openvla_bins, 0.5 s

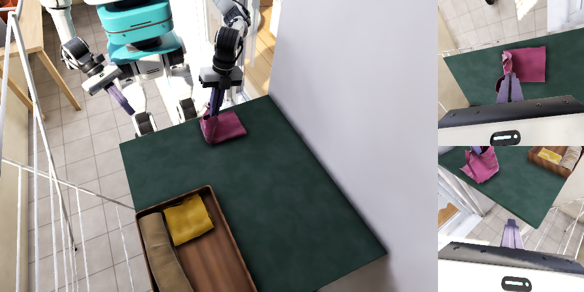R -322 -126 973, 55 73 41, -62 68 -40, 0. L -17 -116 924, -17 71 69, 92 -14 36, 4. Base. Camera 784, -3 -57 -82

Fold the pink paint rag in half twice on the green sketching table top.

128 128 128 128 128 128 0 158 129 149 124 126 130 12 128 128 128
